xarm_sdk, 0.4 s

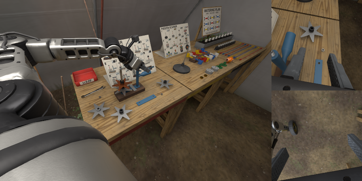R 160 -553 1091, 0 0 -100, 0 -100 0, 110. L 490 346 1015, 72 -25 -64, -33 -94 -1, 42. Base. Head 43 43. Camera 101 56 1299, 54 50 -68, 68 -74 0
right.set_servo_cartesian([160.0, -553.2, 1090.7, -180.0, 0.0, 0.0])
right.set_gripper_position(850)
left.set_servo_cartesian([490.4, 345.6, 1014.8, -179.5, -49.9, -19.6])
left.set_gripper_position(322)
base.move(0.0, 0.0, 0.0)
head.move(42.5, 42.8)

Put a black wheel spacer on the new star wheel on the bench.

right.set_servo_cartesian([160.2, -553.3, 1090.7, -180.0, 0.0, 0.0])
left.set_servo_cartesian([430.0, 417.1, 1039.1, -180.1, -49.6, -35.4])
head.move(42.4, 42.8)
